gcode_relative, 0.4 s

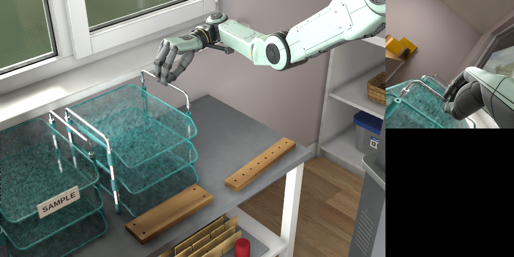R 596 360 292, -27 61 -74, -30 68 67, 3, tips 19 43 148, 30 65 150, 8 65 149, -14 52 67. Base. Camera -743 680 1032, 79 -24 -56, -31 -95 -3

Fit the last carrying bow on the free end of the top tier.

G91 G1 X0.2 Y-0.6 Z-7.4 A0.0 B0.0 C0.0 S0.0
